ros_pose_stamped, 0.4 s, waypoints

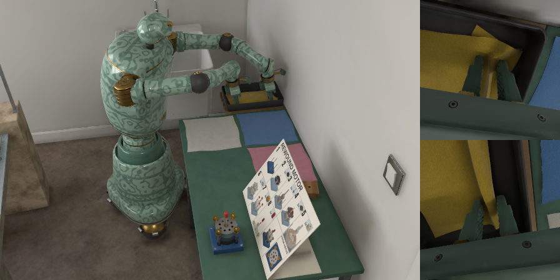R 506 160 24, 13 12 -98, 41 -91 -5, 20. L 667 240 25, 15 11 -98, 40 -92 -5, 20. Base. Camera 953 -1691 1335, -24 74 -63, 96 29 -2
right_pose: {position: {x: 0.5056, y: 0.1601, z: 0.0237}, orientation: {x: -0.974, y: -0.209, z: -0.078, w: 0.043}}
right_gripper: {position: 0.0203}
left_pose: {position: {x: 0.6666, y: 0.2399, z: 0.0245}, orientation: {x: -0.975, y: -0.200, z: -0.084, w: 0.040}}
left_gripper: {position: 0.0202}
base: {forward: 0.0000, left: 0.0000, turn_left: 0.000}

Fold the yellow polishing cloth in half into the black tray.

right_pose: {position: {x: 0.5058, y: 0.1612, z: 0.0241}, orientation: {x: -0.974, y: -0.208, z: -0.078, w: 0.043}}
right_gripper: {position: 0.0101}
left_pose: {position: {x: 0.6663, y: 0.2395, z: 0.0247}, orientation: {x: -0.974, y: -0.204, z: -0.083, w: 0.041}}
left_gripper: {position: 0.0132}
